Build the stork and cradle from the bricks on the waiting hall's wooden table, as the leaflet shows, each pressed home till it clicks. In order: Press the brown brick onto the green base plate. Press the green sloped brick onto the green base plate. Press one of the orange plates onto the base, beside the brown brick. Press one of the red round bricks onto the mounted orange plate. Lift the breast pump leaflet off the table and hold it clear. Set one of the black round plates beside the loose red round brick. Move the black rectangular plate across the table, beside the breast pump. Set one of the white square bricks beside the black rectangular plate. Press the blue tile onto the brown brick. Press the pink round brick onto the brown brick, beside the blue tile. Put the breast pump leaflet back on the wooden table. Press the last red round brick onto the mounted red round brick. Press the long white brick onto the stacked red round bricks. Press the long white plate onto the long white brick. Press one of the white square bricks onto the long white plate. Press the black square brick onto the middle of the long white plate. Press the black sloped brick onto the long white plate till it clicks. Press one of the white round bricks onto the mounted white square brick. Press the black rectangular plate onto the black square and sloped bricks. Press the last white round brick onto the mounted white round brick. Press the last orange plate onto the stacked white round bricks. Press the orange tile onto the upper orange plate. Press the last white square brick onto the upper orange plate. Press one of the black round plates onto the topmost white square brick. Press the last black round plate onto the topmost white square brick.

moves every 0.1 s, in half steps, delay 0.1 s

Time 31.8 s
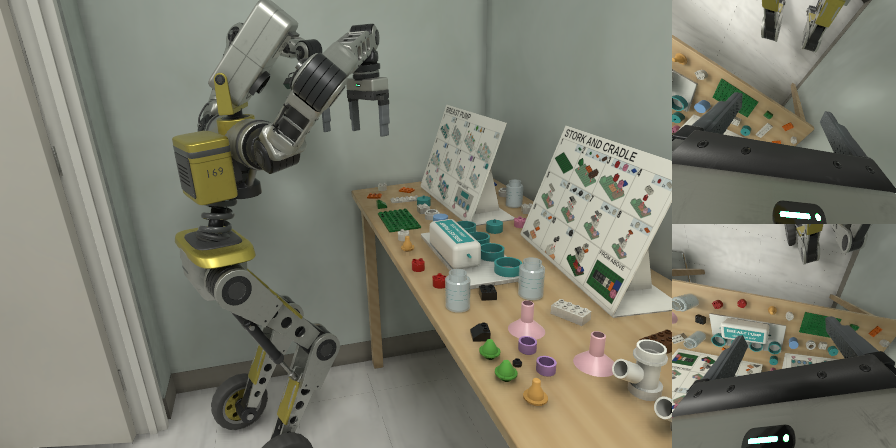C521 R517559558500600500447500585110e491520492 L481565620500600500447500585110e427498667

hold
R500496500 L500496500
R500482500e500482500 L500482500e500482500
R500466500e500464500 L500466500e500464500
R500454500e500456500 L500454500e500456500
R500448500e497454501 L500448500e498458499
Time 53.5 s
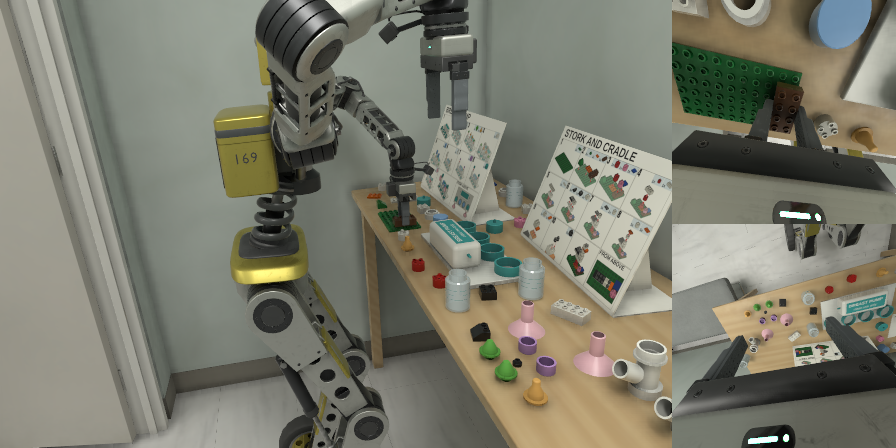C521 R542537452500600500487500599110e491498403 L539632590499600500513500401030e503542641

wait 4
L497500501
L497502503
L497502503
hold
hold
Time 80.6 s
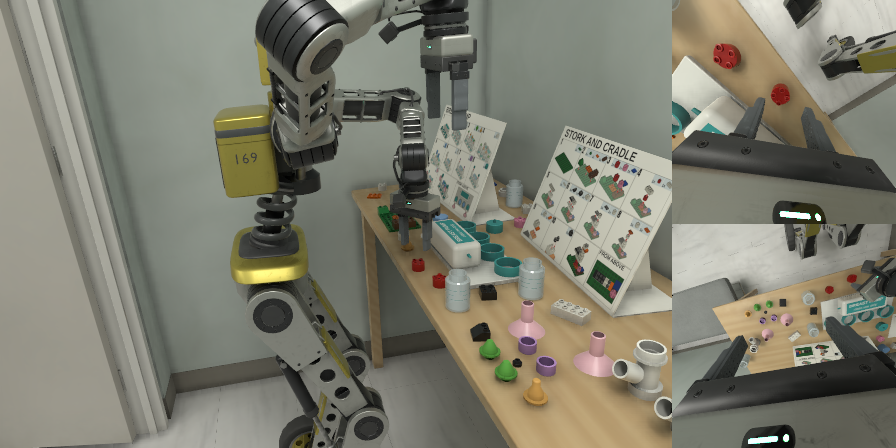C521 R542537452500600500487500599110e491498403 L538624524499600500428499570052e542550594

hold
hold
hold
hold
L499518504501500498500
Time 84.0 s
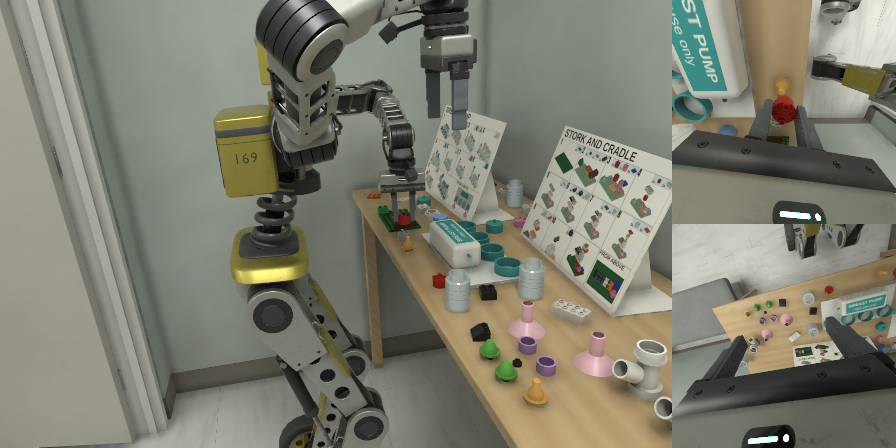C521 R542537452500600500487500599110e491498403 L535617557500600500400500502031e526546624

L483508623500438500500
L485510622502438501500
L491514618502438501500
L495520611502442501500
L505528591502450501500
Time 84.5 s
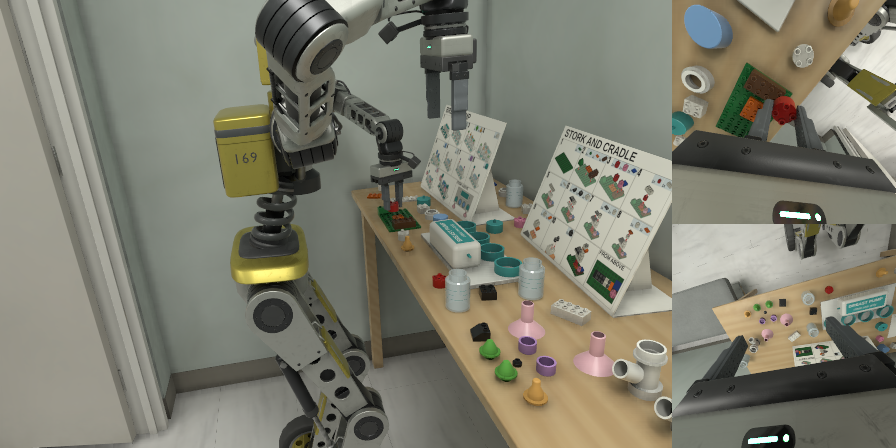C521 R542537452500600500487500599110e491498403 L531620590500600500416500446031e493545645

L514532570500460500500
L519532549500468500500
L519530532500474500500
L517526519503482499500
L515520512501486498500
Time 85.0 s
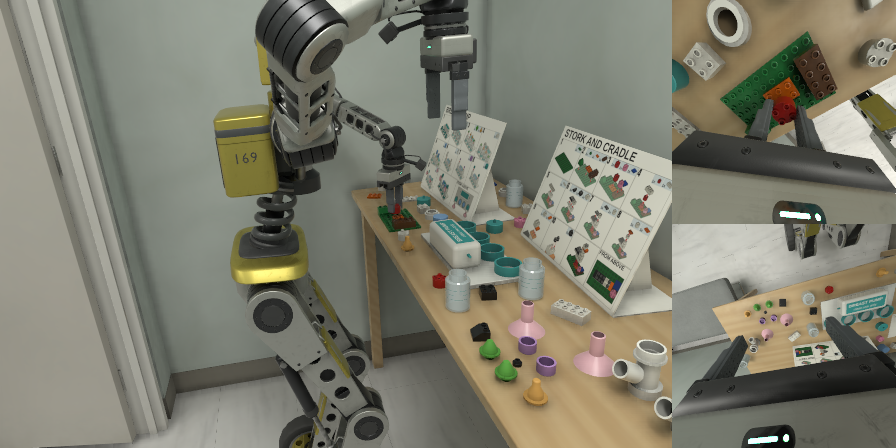C521 R542537452500600500487500599110e491498403 L535628605499600500438499422031e483545647

L509512505500492500500
hold
L500500500
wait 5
L502502501
hold
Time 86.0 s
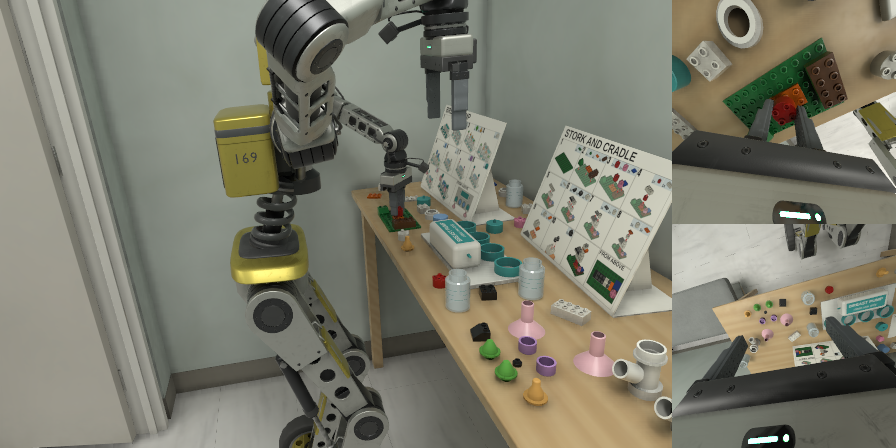C521 R542537452500600500487500599110e491498403 L536630606500600500442500419031e485546647

hold
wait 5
L500504500
L500506500
L500506500
L500504500
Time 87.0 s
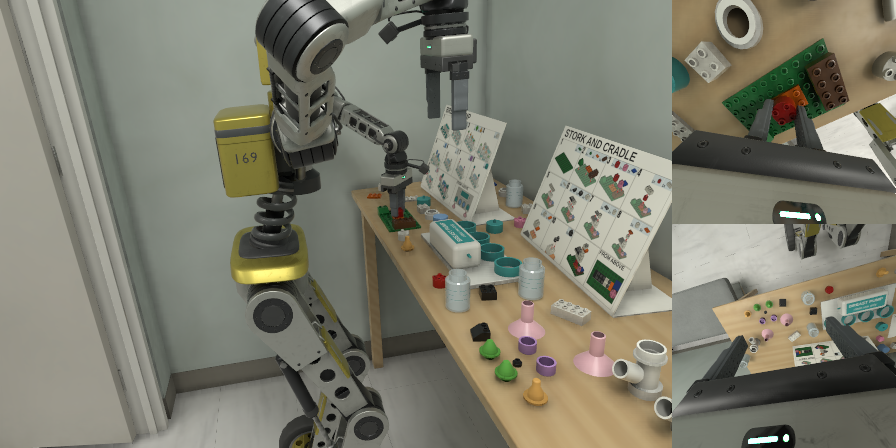C521 R542537452500600500487500599110e491498403 L537631606500600500442500419031e485547647

L498506499
L497510501
L496514501
L496518501499500502500e509496499
L495516502e507500498
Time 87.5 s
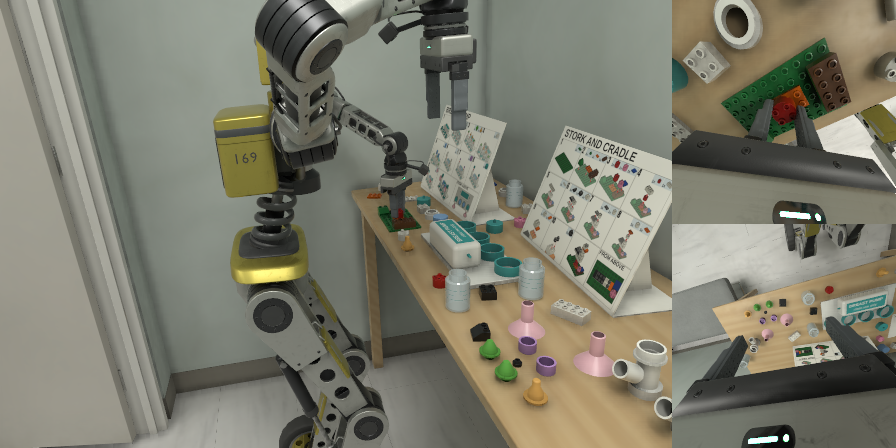C521 R542537452500600500487500599110e491498403 L537632606500600500442500419031e485547647

L493516502e505504498
L493518502
L493516502
L496510501
L497504501
L500502500
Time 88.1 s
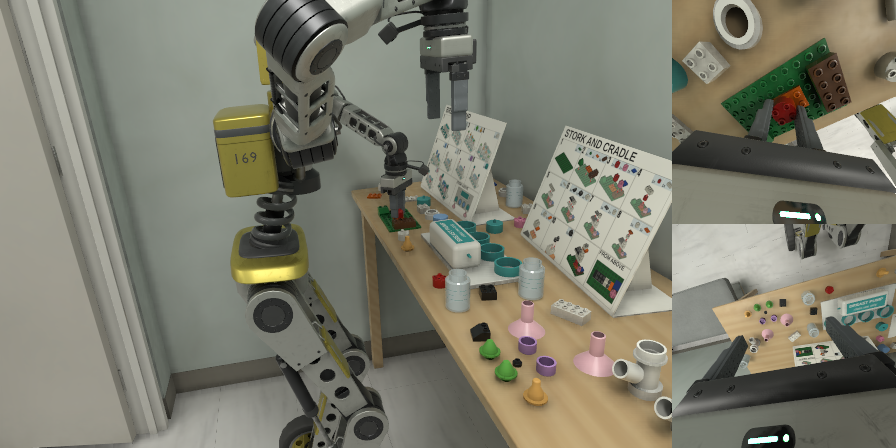C521 R542537452500600500487500599110e491498403 L537632606500600500442500419031e486546647

hold
hold
L500502500500500500515
hold
hold
hold
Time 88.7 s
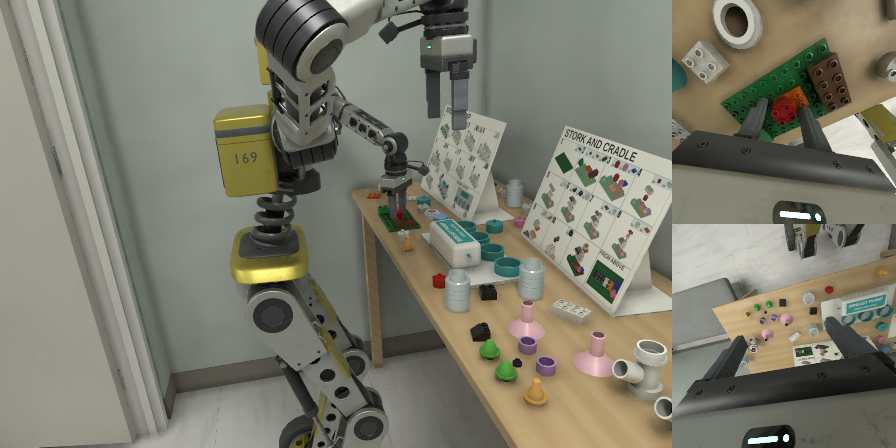C521 R542537452500600500487500599110e491498403 L536633606500600500442500419046e486546647

hold
hold
L500488500
L500474500
L500456500
L498442499
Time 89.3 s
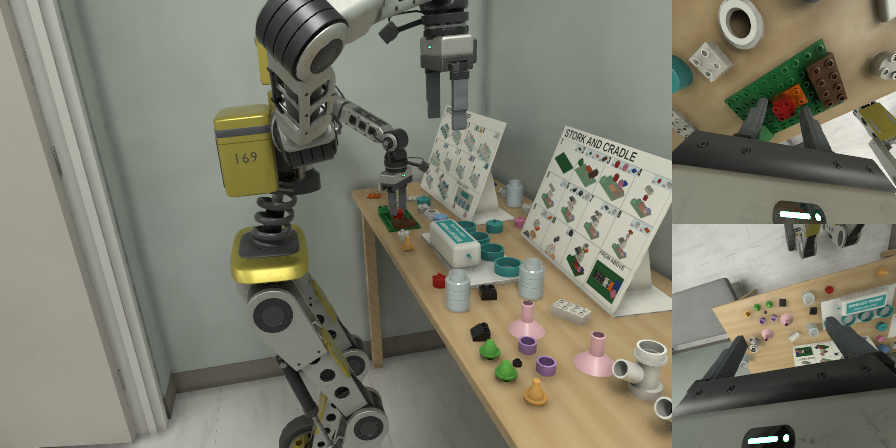C521 R542537452500600500487500599110e491498403 L537629606500600500442500419046e485545647

L500436500
L499436502
L500446500
L500462500
L500482500
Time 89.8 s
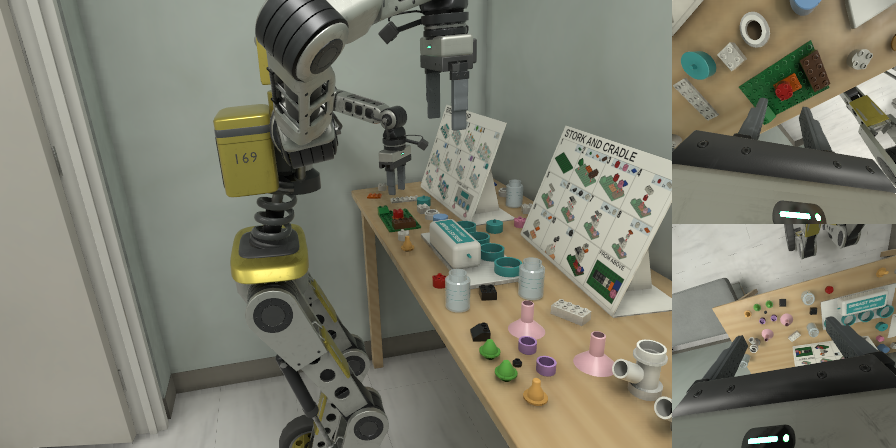C521 R542537452500600500487500599110e491498403 L536613606500600500442500419046e480542648

hold
L500500500
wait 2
L502498494
L506494483496502499500
Re500502500 L513488469492506499500e522490497
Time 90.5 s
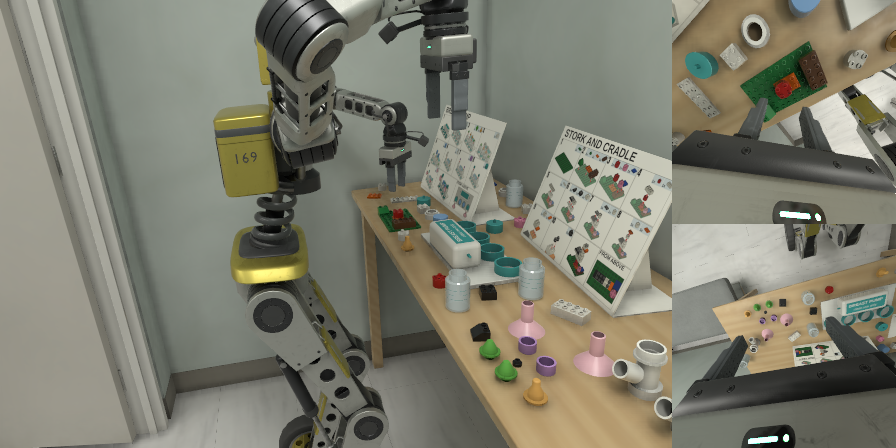C521 R542537452500600500487500599110e491498403 L537611605500600500441500419046e480542648

L520480454490508499500e534486495
L525470439488510498500e544482490
L524464426485512499500e551472486
L520456418485514499500e557462482
L515448414487514500500e559454476
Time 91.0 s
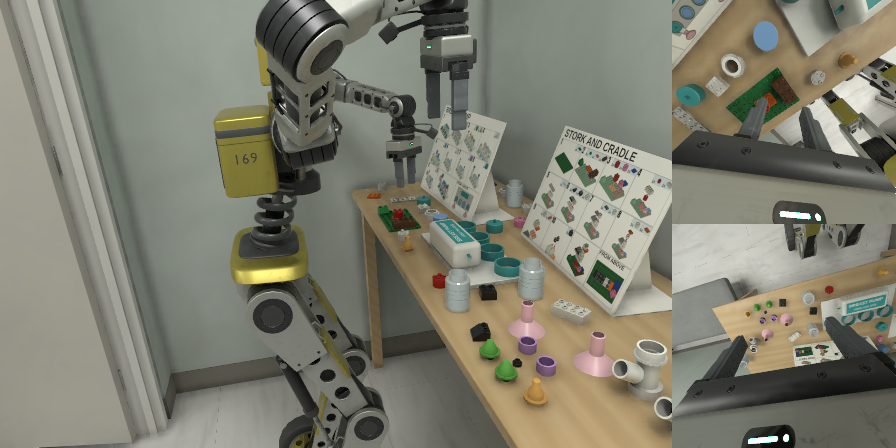C521 R542537452500600500487500599110e491498403 L542604590501599489434492425046e490537646

L509444412489514502500e562442469
L502442416492512504500e555430464
L494440420494510504500e547418455
L487442428498508506500e539410448
L484444437502504505500e527404440
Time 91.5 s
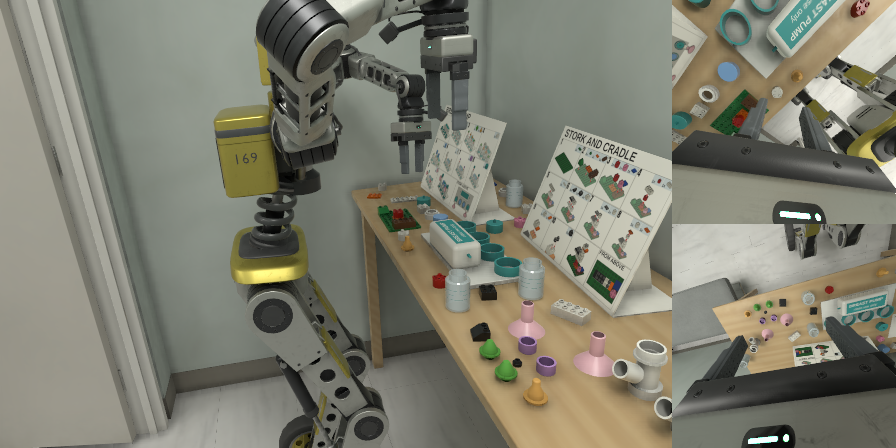C521 R542537452500600500487500599110e492498403 L543588567496598482426485434046e505520637

L482450447507500505500e514402435
L481454457509496505500e501404430
L482458466509490503500e487408428
L483464475513486500500e477414426
L487470483513484498500e470424428
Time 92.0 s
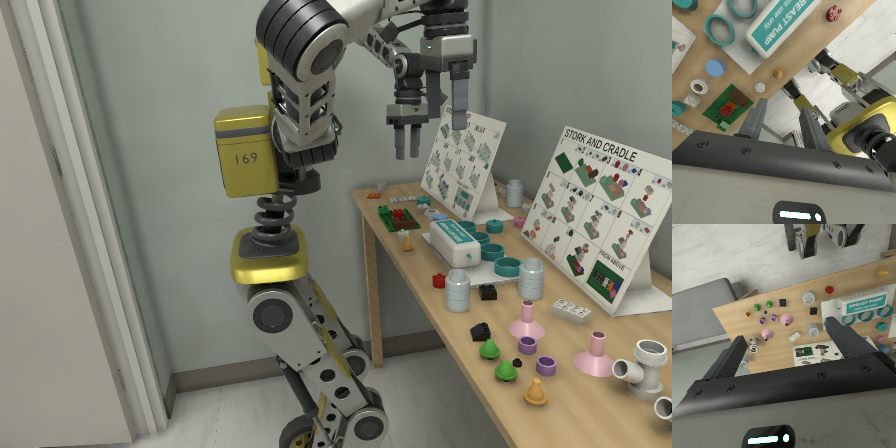C521 R542537452500600500487500599110e492498403 L538575555493599489430488430046e508493619

L492474487510482497500e466436433
L495478490508482494500e464446439
L498482495508484494500e468458446
L499486497508486496500e471470456
L501488498506488496500e478478467
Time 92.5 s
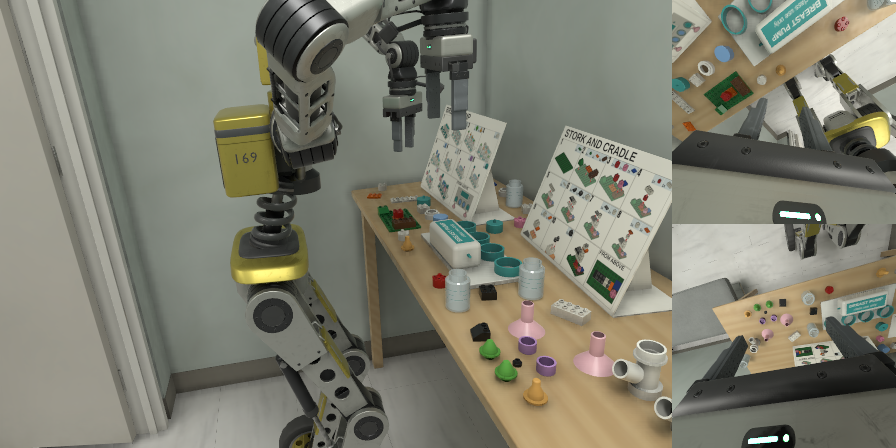C521 R542537452500600500487500599110e492498403 L536569552498600498442497419046e499477601

L503492499503492497500e484486480
Le493494489
hold
L500500500
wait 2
R500496500 L500496500
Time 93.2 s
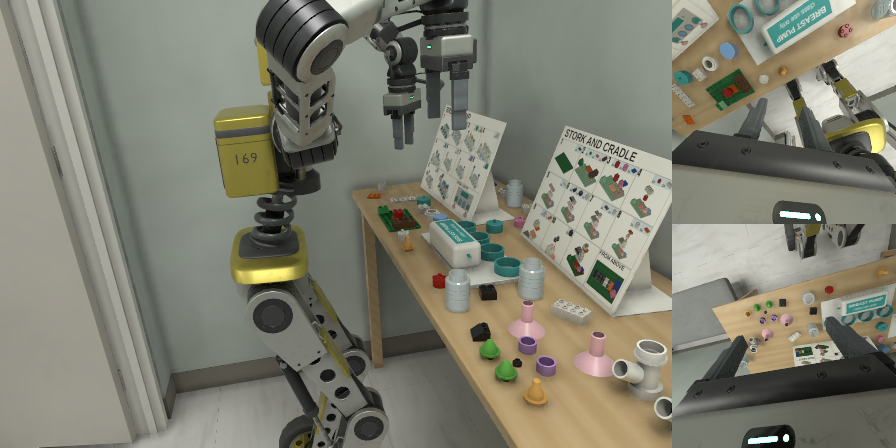C521 R542537452500600500487500599110e492498403 L537568552500600500446500416046e495473596

R500482500e500482500 L500482500e499482502
R500466500e500464500 L500466500e500464500
R500458500e500456500 L500458500e500456500
R500462500e500460500 L500462500e500458500
R500472500e501468498 L500470500e503468499
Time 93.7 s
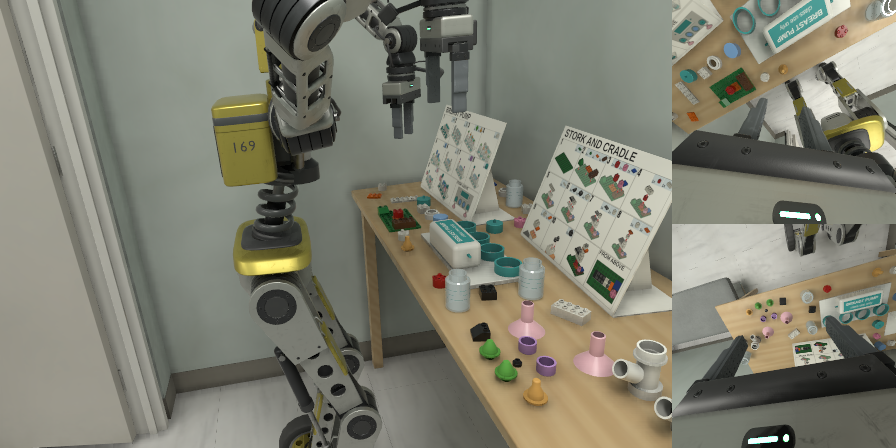C521 R542529452500600500487500599110e491492403 L537560552500600500446500416046e495467596

R500488500
hold
hold
R500498500
hold
hold
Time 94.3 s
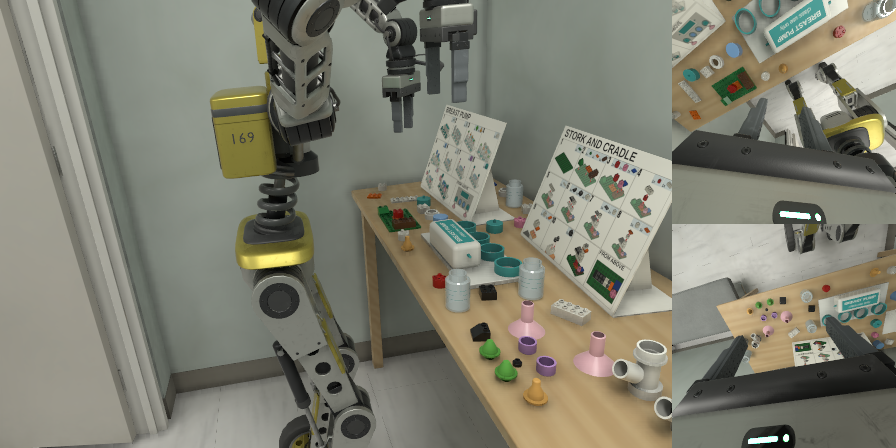C521 R542527452500600500487500599110e491488403 L537557552500600500446500416046e495463596

R501500498500502500500
R501498496503506499500
R503498491504512499500
R506498487507518498500e490510492
R508498484509522499500e486512491
R509498480511528498500e485518488
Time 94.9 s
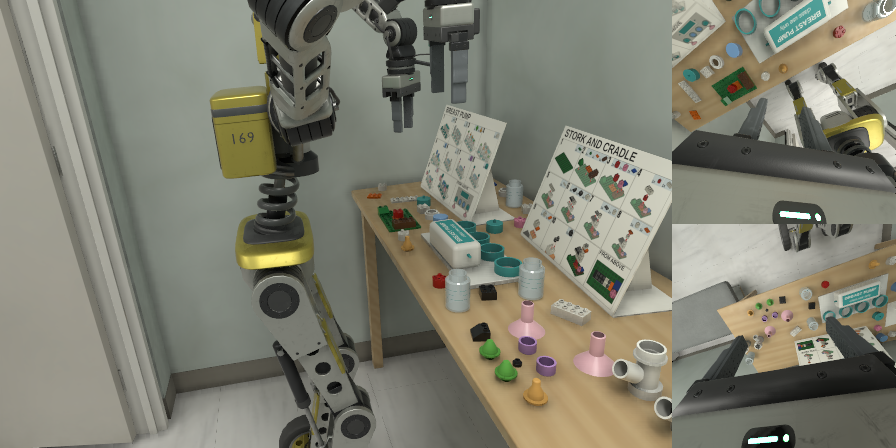C521 R543526450501600503496497600110e490490401 L537557552500600500446500416046e495463596

R511498474515532499500e484524486
R512500470517536500500e483526483
R515500469519542500500e483532481
R516504467520546503500e485536482
R518508466524546504500e487540483
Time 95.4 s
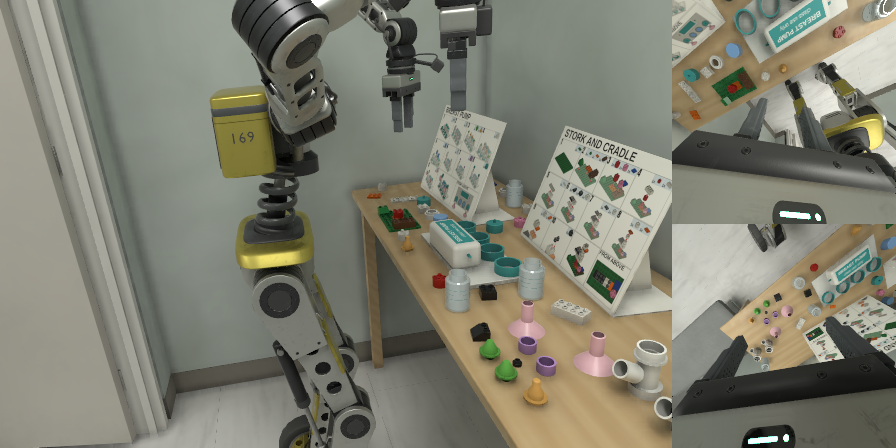C521 R546526443505598517527482594110e486497397 L537557552500600500446500416046e495463596

R520510467525548507500e489542482
R520514467526550509500e493546483
R522518467528550512500e499548485
R527522471526548516500e505550485
R529526476528546518500e513548488
